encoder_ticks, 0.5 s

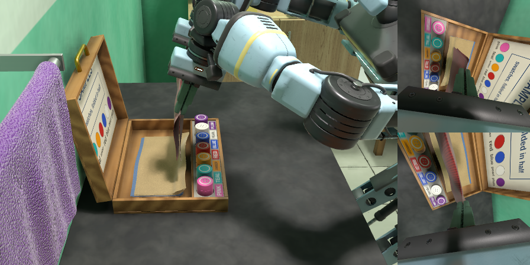R joints 140 9 -86 71 83 -92 -27, 636 -17 207, 36 0 -93, 93 -1 36, 2. L joints 138 30 -83 84 -97 93 -36, 639 168 205, 35 0 -94, 94 1 35, 2. Torso joints 291. Base. Camera 623 1040 680, -2 -85 -53, -100 2 0
3636,2150,1075,2860,2996,1006,1738,2,3613,2394,1102,3007,948,3103,1638,2,291,0,0,2048

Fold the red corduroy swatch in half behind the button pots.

3607,2047,1057,2658,2916,1095,1643,1,3579,2379,1091,2892,873,3004,1546,0,291,0,0,2048
